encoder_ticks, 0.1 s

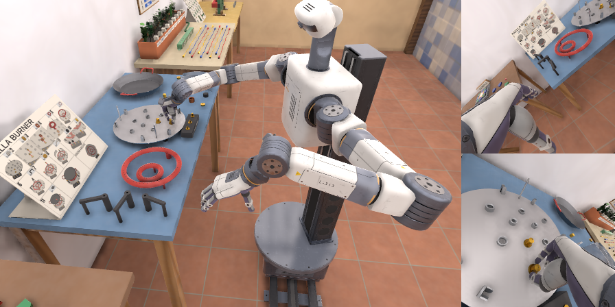R joints 60 46 -62 96 33 -99 90, 610 -326 45, 0 0 -100, 61 -79 0, 10, tips 15 29 124, 15 65 126, 6 43 72, -10 41 65, -21 40 59. L joints 76 100 -60 121 99 -66 3, 421 410 222, 0 0 -100, -94 34 0, 96, tips 15 12 123, 21 -106 124, 4 -106 125, -13 -107 122, -28 -104 102. Torso joints 622. Base. Camera 489 931 819, -11 -77 -63, -99 14 -1
2729,2573,1347,3142,2419,917,3072,10,15,29,124,15,65,126,6,43,72,-10,41,65,-21,40,59,2917,3182,1367,3423,3171,1297,2086,96,15,12,123,21,-106,124,4,-106,125,-13,-107,122,-28,-104,102,622,0,0,2048

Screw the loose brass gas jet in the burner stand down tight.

2717,2666,1339,3192,2489,1133,2832,10,14,29,124,15,65,125,6,43,73,-10,40,66,-21,40,59,2916,3183,1365,3424,3170,1299,2085,96,15,12,123,21,-106,124,4,-106,125,-13,-107,122,-28,-104,102,623,0,0,2048
